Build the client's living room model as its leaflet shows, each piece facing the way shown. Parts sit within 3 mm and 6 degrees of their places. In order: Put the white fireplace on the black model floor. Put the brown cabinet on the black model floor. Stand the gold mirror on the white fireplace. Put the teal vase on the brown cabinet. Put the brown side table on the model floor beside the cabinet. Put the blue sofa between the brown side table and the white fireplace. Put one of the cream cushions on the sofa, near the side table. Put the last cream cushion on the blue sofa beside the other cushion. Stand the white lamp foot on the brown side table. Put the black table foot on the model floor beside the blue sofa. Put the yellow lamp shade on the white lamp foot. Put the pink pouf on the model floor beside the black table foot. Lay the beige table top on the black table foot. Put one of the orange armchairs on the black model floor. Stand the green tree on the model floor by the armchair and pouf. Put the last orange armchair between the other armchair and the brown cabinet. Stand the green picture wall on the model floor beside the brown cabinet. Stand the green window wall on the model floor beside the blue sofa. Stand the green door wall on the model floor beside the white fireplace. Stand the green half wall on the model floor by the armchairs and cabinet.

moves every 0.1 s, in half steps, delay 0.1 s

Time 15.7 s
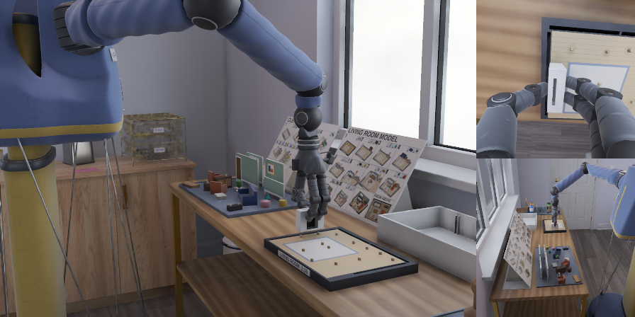C510 R547605611502600497541497409021t500478676i515521678m485521678e485468540

R494508496500502500500
R496508500
R498508502
R498508504
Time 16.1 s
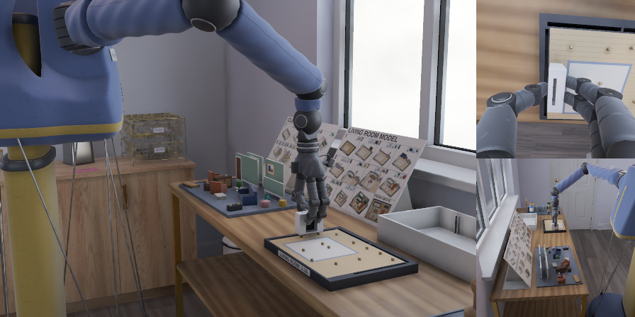C510 R547607610502600497540497409021t500478676i515521678m485521678e485469539

R498510502
R496508502
R496506502
hold
